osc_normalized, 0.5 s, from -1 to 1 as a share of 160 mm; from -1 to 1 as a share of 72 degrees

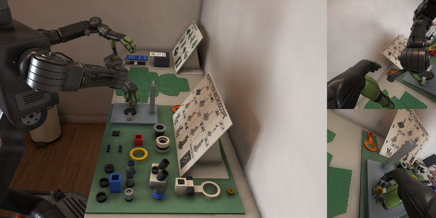R 527 -11 59, -1 0 -100, 23 -97 -1, 28, tips 15 25 124, 23 68 125, 6 67 125, -10 42 57, -22 41 51. L 601 128 256, 13 -49 -86, -23 83 -50, 96, tips 15 12 123, 21 -106 124, 4 -106 125, -13 -107 122, -28 -104 102. Base. Camera -244 -915 778, 63 55 -54, 69 -73 6

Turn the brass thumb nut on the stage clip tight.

[0.010, -0.003, -0.003, 0.001, -0.008, 0.546, 0.37, 0.000, 0.000, 0.000, 0.001, 0.007, 0.000, 0.000, 0.000, 0.000, -0.001, -0.003, 0.030, 0.005, -0.003, 0.020, 0.000, -0.001, 0.000, 0.000, 0.000, 0.000, -1.00, 0.000, 0.000, 0.000, 0.000, 0.000, 0.000, 0.000, 0.000, 0.000, 0.000, 0.000, 0.000, 0.000, 0.000, 0.000, 0.000, 0.000, 0.000]
